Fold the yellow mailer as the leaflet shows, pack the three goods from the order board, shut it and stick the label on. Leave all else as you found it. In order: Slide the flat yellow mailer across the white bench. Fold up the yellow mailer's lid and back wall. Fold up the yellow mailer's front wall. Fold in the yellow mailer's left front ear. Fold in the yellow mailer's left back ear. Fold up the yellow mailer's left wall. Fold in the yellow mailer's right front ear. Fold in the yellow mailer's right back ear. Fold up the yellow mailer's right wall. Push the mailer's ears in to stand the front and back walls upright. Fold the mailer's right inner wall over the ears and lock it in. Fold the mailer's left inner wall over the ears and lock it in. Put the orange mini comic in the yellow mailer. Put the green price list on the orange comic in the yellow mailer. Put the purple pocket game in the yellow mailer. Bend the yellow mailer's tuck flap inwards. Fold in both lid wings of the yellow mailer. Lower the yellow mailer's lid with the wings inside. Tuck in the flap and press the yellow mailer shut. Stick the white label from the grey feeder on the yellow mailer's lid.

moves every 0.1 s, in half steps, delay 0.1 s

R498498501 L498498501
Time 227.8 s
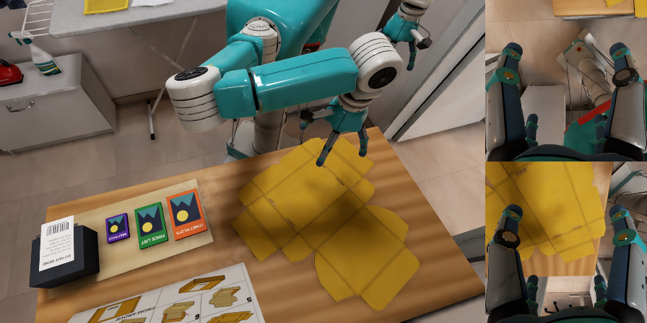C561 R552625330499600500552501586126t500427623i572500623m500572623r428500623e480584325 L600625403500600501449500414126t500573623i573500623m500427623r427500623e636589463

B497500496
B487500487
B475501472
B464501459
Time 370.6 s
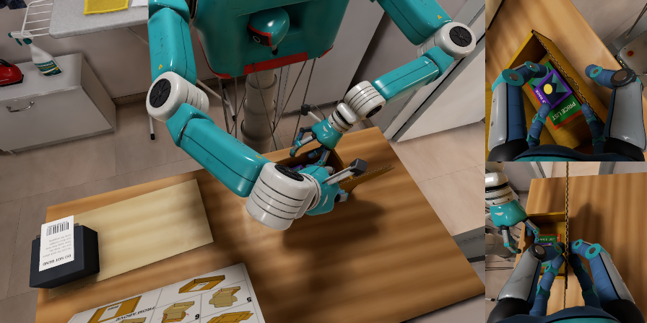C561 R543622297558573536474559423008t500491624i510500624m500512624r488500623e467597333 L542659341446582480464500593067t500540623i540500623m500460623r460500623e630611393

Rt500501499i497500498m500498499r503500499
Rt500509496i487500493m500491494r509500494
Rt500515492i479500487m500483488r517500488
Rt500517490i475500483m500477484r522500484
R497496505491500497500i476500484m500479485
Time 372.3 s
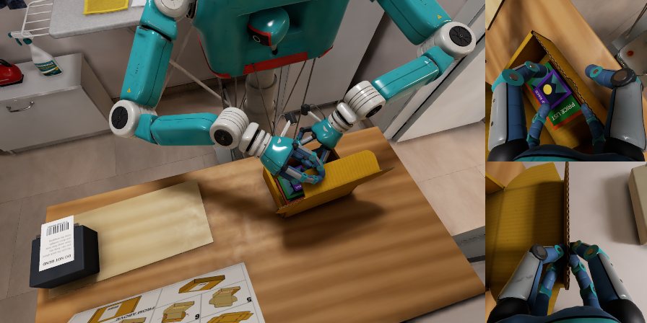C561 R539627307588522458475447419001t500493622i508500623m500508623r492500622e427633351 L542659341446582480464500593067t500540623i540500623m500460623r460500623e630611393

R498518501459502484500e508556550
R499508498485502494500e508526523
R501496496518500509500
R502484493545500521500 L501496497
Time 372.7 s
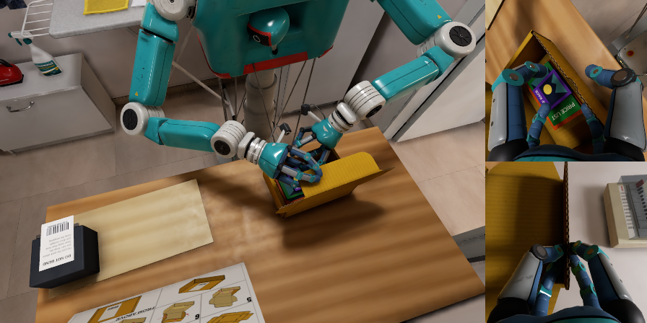C561 R539629307589505456470434431001t500493622i508500623m500508623r492500622e427645361 L542659341446582480464500593067t500540623i540500623m500460623r460500623e630611393

R503476491566500528500 L503490491
R503476491572500531500t500509495i485500491m501487492r513500492 L504476488
R503478491566500528500t500502499i497500499m500498499r502500499 L503446491
R505482490556500523500t500499500i501500500m500501500r499500500e540444455 L521428493504494501500t500494500i494500500m500507500r507500500
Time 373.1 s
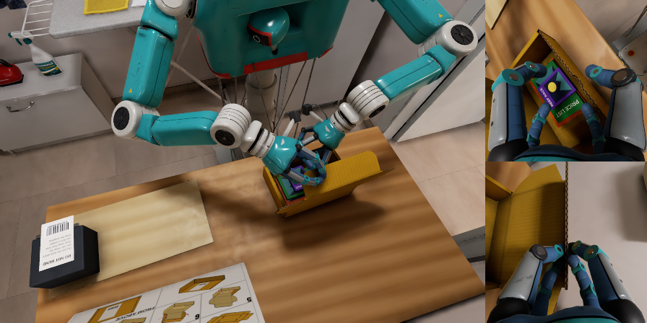C561 R540625305585541467480467408002t500493623i508500623m500508623r492500622e430631348 L542655339446582480464500593067t500540623i540500623m500460623r460500623e630609393

R504486492544500517500t500498500i502500500m500502500r497500500e534462470 L559434493516480503500t500493501m500506500r506500500
R503488495532500513500t500497499i503500499m500503499r497500499 L594444492527468506500t500495499i491500499m500509498r509500498
R501490496520500508500t500494500i507500500m500506500r494500500 L607446487532464506500t500497500i496500500m500505500r505500500
R494486500515500506500t500484500i517500499m500516500r484500501 L606446483532464508500t500495500i496500500m500505500r505500500
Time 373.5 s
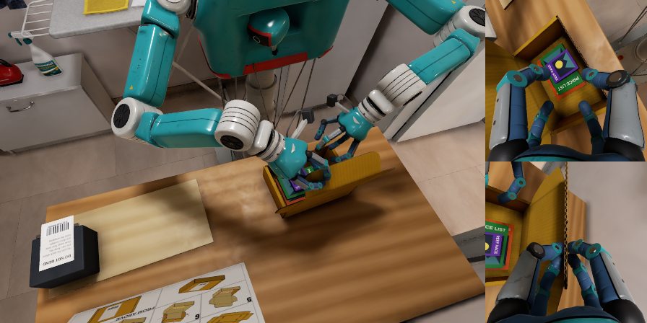C561 R540623304579559482482494402008t500489623i511500623m500511623r489500622e437621341 L557642337447583482450486585054t500534623i534500622m500467622r467500622e636602396

R482478502510500505500t500482500i519500499m500518500r484500501 L607448479534464508500t500496501i496500501
R468468505508500504500t500488500i513500500m500513501 L604452471534464508500t500498500i498500500m500501500r501500500
R454460509505500503500i506500500m500506500r494500500 L597458457532464506500t500494498i490500497m500510497r510500497
R441464501513500506500t500498500m500503500r497500500 L588470443532464506500t500499500i499500500m500501500r501500500
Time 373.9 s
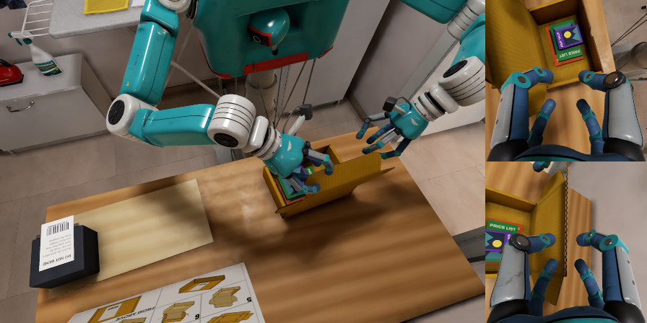C561 R535619304577562486482501402041t500472623i528500623m500527623r474500623e436617339 L579631331446583489431463563047t500530623i530500623m500470623r470500623e643595401

R432492479532502521500t500499500 L572484432529466505500t500496499i495500499m500505499r505500499
R428520457549502534500 L552494436525474504500t500501501i503500501m500497501r497500501
R435538446557502538500 L527498461513486502500t500501501i502500501m500498501r498500501
R450542445554502535500
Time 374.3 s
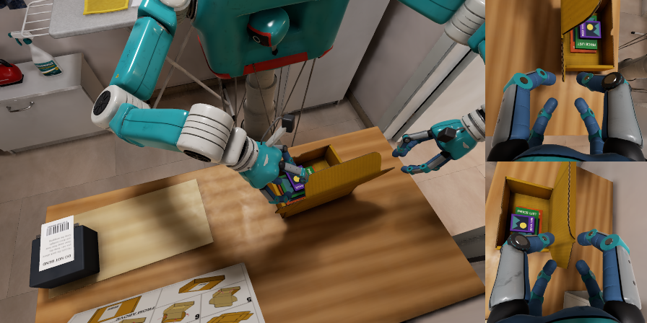C561 R521620298565576504478524405044t500471623i528500623m500529623r472500623e432609337 L593628318444582494423450539041t500527623i527500622m500473622r473500622e636591394

R475538456544502530500
R494534462534502525500
R501532466528502520500
R499520479516502511500
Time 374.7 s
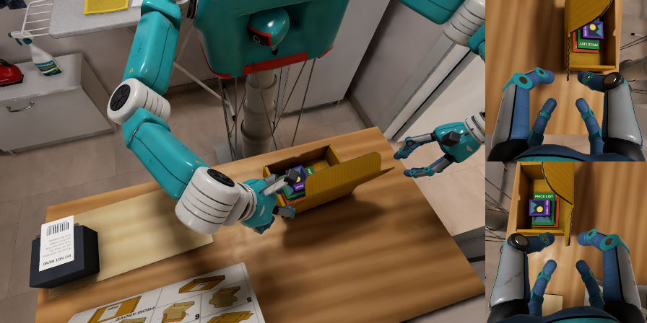C561 R515629290548583529470547417044t500471623i528500623m500529623r472500623e446601333 L593628318444583493422450538043t500529623i529500623m500472623r472500623e635591393

R498506494506502504500
hold
hold
R509524514496502499500 L477522501497500499500
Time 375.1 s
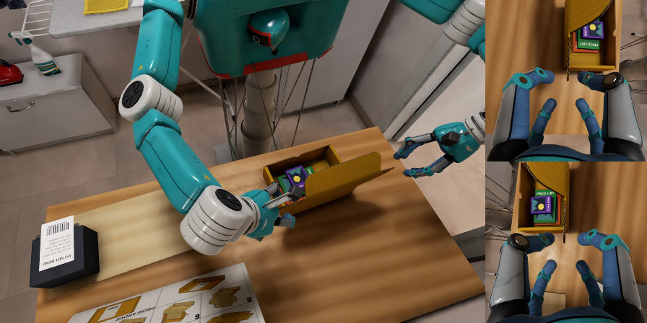C561 R515631288546583533468550419044t500471623i528500623m500529623r472500623e454598332 L593628318444583493422450538043t500529623i529500623m500472623r472500623e635591393

R517548526496504499500t500504500i497500500m500497500r504500500 L458546499495502497500t500495500i496500500m500504500r504500500
R519550525497502499500t500505500i496500500m500496500 L455552498t500494500i495500500r505500500
R519540519t500505500m500496500r505500500 L468542498t500494500m500505500
R517526513t500504500i496500500m500496500r504500500 L480528498498500501500t500499500i499500500m500501500r501500500
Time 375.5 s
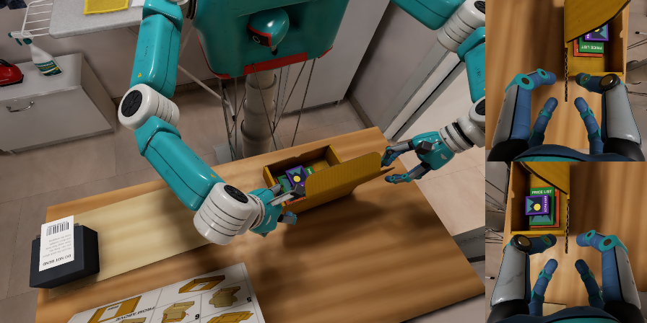C561 R519640292547583530467548419038t500475623i526500623m500526623r475500623e450604333 L586637317445583492422452540036t500524623i525500623m500475623r475500623e633595392

R511514509t500505500i496500500m500496500r505500500 L487514500t500495498i494500498m500506498r506500498
R504504505t500505500i496500500m500496500r505500500 Lt500496500i497500500m500503500r503500500
Rt500505500i496500500m500496500r505500500 Lt500495500i496500500m500504500r504500500
Rt500505500i496500500m500496500r505500500 L501498502t500497501i497500501m500503501r503500501
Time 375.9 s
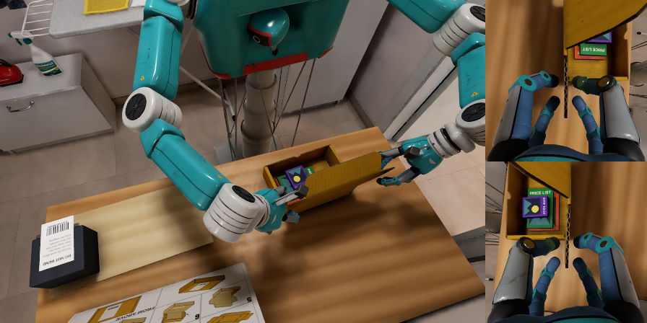C561 R521643294547583530467548419028t500481623i522500623m500522623r480500623e451607334 L583641317445583492422452540027t500519623i521500622m500479622r479500622e632598392

Rt500505500i496500500m500496500r505500500 Lt500495500i496500500m500504500r504500500
Rt500505500i496500500m500496500r505500500 Lt500495500i496500500m500504500r504500500
Rt500505500i496500500m500495500r505500500 Lt500495500i495500500m500505500r505500500
Rt500505500i496500500m500495500r505500500 Lt500495500i496500500m500504500r504500500
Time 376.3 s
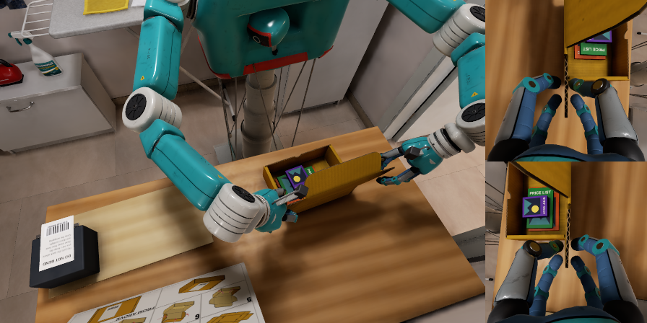C561 R521643294547583530467548419018t500487623i517500623m500518623r485500623e451607334 L583641317445583492422452540018t500514623i518500623m500483623r483500623e632598392

Rt500505500i495500500m500495500r505500500 Lt500495500i495500500m500505500r505500500
Rt500505500i495500500m500495500r505500500 Lt500495500i495500500m500505500r505500500
Rt500505500i495500500m500495500r506500500 Li495500500m500505500r505500500
Ri499500500m500495500r506500500 Lt500500499i495500500m500505500r505500500
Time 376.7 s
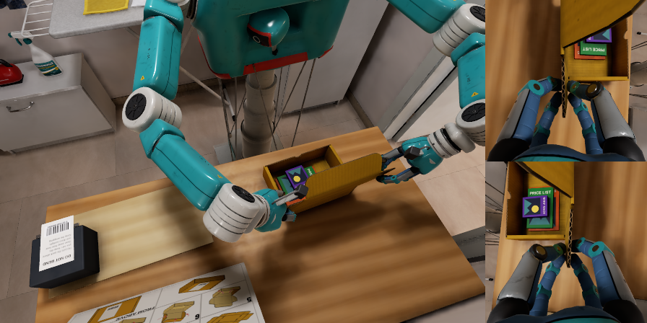C561 R521643294547583530467548419007t500492624i513500623m500513623r490500624e451607334 L583641317445583492422452540008t500509624i512500623m500488623r488500623e632598392

Rt500500499i500500499m500499499r507500499 Li495500500m500505500r505500500
Rt500506496i491500495m500492495r509500494 Li500500499m500500499r505500499
Rt500512493i483500491m500485491r515500489 Lt500493497i493500496m500507496r507500496
Rt500515491i479500488m500480488r520500485 Lt500488494i486500491m500514491r514500491
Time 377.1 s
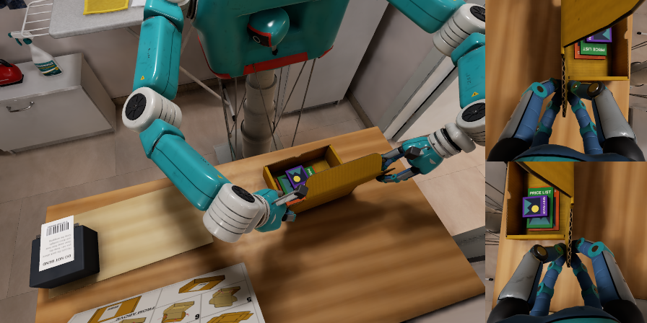C561 R521643294547583530467548419004t500493623i512500623m500511623r493500624e451607334 L584641317445583492422452540007t500510623i511500624m500490624r491500624e632598392

R499496503500502500500i481500489 L499496503500498500500t500485492i479500487m500520487r519500487
R498494507503512503500m500483489r519500487 L498496507504486501500
R496494512506526506500i483500490m500483490 L496494512509472501500i482500489
R496494518511544507500r518500488e463524510 L489494518513456502500e530486521
R496494527518558509500 L484492522518442504500m500518489
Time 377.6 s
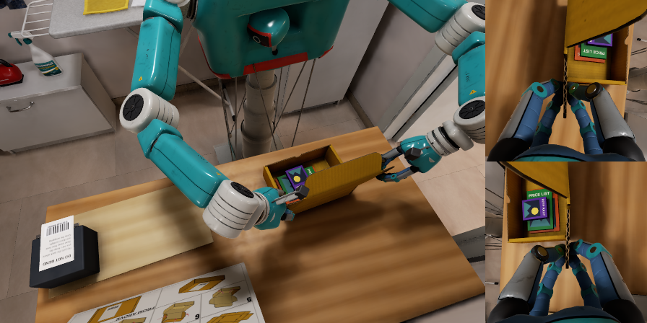C561 R521643294548583528459549423002t500494623i509500622m500509622r493500623e448608334 L583641318446583489418451530002t500507622i508500622m500491622r493500623e634598393

R500494532522570508500 L479492524520430510500
R505494534522574503500 L475492521519424513500
R511494532519576500500 L470492517515424512500
R515498531515576499500 L466492511508424510500
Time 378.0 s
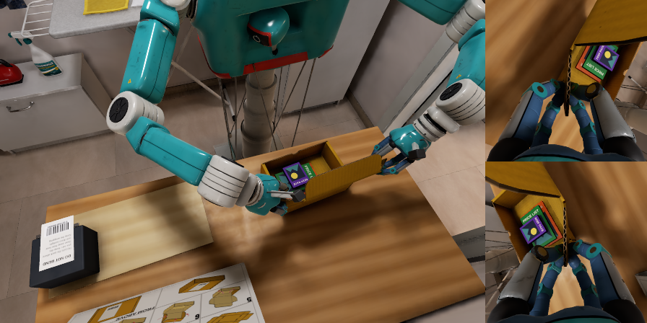C561 R520642299554583514427554459003t500494623i509500622m500510622r493500623e438614338 L580640322450583475418446482003t500507623i508500622m500491622r493500622e641594399

R518500530509574501500t500515490i484500490m499483489e479522513 L465494508506426504500
R522502527503570503500e496518508 L464494506504430499500e484488482
R524504521500570506500e513512502 L463494498501432496500e471520472
R527506516500572506500i485499491m499482489e534510495 L464494493501430496500t500485490i483499489r518499488e457528460
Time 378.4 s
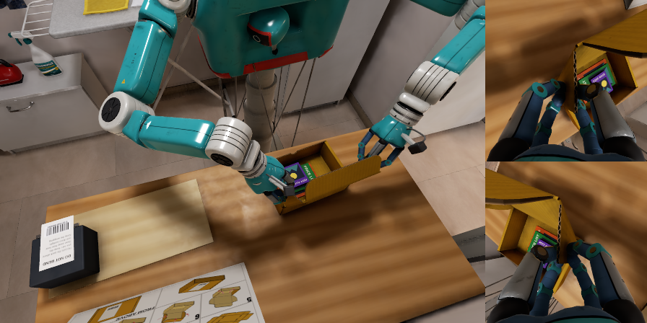C561 R523641304553584488416554505004t500492624i509500622m500510622r493500623e432617340 L575640323469585457440447439004t500508623i508500622m500491623r492500623e642588399

R530506513500570506500t500517489i485499491m499482490r519499488 L465496489501430496500
R526508508499562504500i486499491m499482490r519499488 L468496487501438496500
R518508504501544502500i486499492m498482490r519499488 L475498489499458498500
R508506504502514499500t499518489i486499492m498482490r519499488 L488498496499488503500
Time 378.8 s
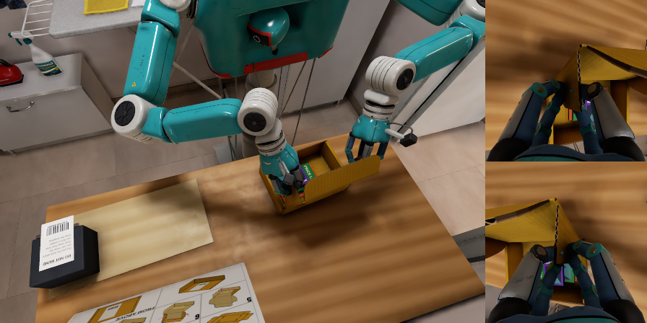C561 R528641306535586463425550544005t500492624i509500622m500510622r492500624e441617338 L571639322498587450473451417005t500509624i508500622m500491623r491500623e631591390

R497506499504482494500t499518489i486499492m498482490r519499488 L498498501498518507500
R485506494507448489500t499518488i486499492m498482490r519499488 L510498505496552512500
R478506491508426487500t499518488i486499492m498482490r519499488 L520498508494574515500
R479506488508422487500t499518488i486499492m498483490r519499488 L523498505495578516500t500485491i482500489m500519488r519500487
